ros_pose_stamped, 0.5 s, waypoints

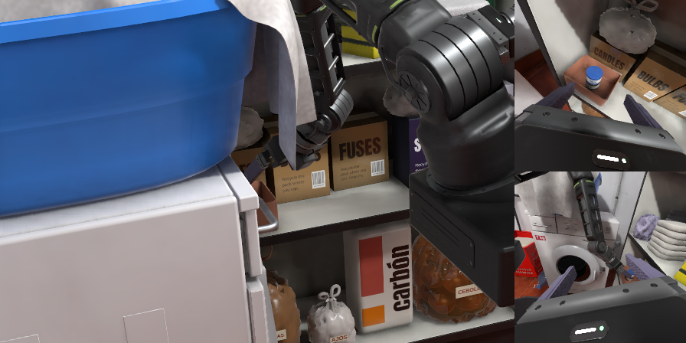R 463 24 382, 3 96 -27, 94 7 33, 110. L 637 304 153, 70 28 -66, 38 -93 1, 110. Camera -924 688 790, 91 -21 -37, -25 -96 -8
right_pose: {position: {x: 0.4632, y: 0.0242, z: 0.3818}, orientation: {x: -0.465, y: -0.648, z: -0.500, w: 0.338}}
right_gripper: {position: 0.1100}
left_pose: {position: {x: 0.6372, y: 0.3040, z: 0.1528}, orientation: {x: -0.894, y: -0.175, z: -0.406, w: 0.076}}
left_gripper: {position: 0.1100}

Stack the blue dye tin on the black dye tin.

right_pose: {position: {x: 0.4633, y: 0.0243, z: 0.3817}, orientation: {x: -0.465, y: -0.648, z: -0.500, w: 0.338}}
left_pose: {position: {x: 0.6298, y: 0.2967, z: 0.1587}, orientation: {x: -0.895, y: -0.175, z: -0.404, w: 0.077}}
